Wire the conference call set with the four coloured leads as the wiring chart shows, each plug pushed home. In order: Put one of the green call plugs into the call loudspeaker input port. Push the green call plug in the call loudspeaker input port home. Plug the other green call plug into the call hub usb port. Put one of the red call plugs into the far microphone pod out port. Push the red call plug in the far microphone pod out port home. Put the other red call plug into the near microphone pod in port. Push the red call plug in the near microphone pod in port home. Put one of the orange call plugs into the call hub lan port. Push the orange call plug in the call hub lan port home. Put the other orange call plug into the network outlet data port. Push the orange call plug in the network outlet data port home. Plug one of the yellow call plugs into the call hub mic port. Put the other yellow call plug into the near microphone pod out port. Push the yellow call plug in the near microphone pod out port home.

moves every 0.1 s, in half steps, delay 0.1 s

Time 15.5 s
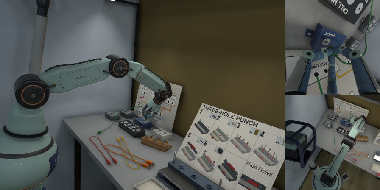C513 R510609586465579550457439566005t500491644i511504646m489504646e466524510

R498516496502500501500
Rt500505498
R500502500
R500500500i472494482
hold
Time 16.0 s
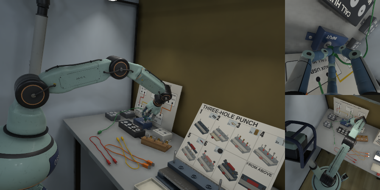C513 R510612585464578551458438566005t500491644i511504646m489504646e467526510

Rt500504498
R499504504m528494482
R500508507i473494483
R499510504t500503498
R500508500
hold
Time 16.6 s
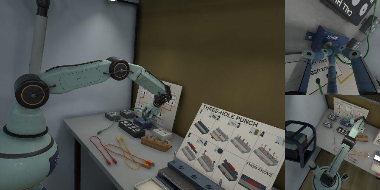C513 R510613586464578551457438566005t500491644i511504646m489504646e467527511

Ri472494482
Rm528493481
Rt500503499
hold
R500510500
R499514502
